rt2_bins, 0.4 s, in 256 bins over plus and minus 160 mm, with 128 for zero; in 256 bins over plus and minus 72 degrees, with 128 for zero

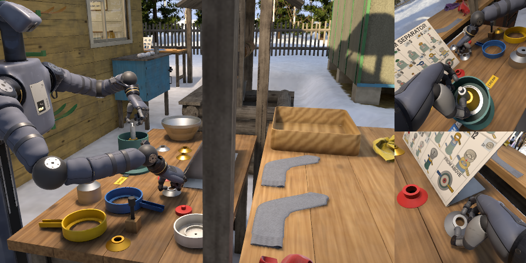R 608 -110 15, -10 29 -95, 94 33 0, 18, tips 18 23 107, 17 69 108, 6 44 64, -10 42 57, -22 41 52. L 436 143 198, -22 -23 -95, -74 68 1, 27, tips 16 -18 107, 16 -76 108, 6 -44 74, -10 -40 66, -22 -39 60. Base. Camera 669 -1314 614, 3 96 -29, 100 -3 -1

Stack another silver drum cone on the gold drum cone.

0 110 155 174 128 128 136 246 128 128 128 128 128 128 128 128 129 128 128 128 128 128 128 155 142 129 128 128 141 184 128 128 128 128 128 128 128 128 128 128 128 128 128 128 128 128 128 128
